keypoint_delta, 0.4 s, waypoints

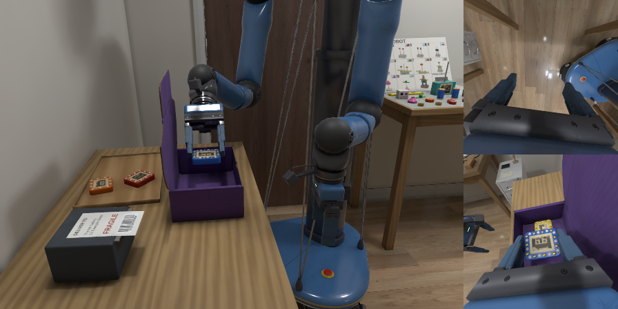R -69 297 746, 7 63 -77, -100 0 -8, 65. L 200 461 664, -3 100 -2, 3 3 100, 94. Base. Camera 1211, -1 38 92, 100 3 0

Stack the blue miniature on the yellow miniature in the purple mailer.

R502542435489500498508500500 L500500500 B500500500
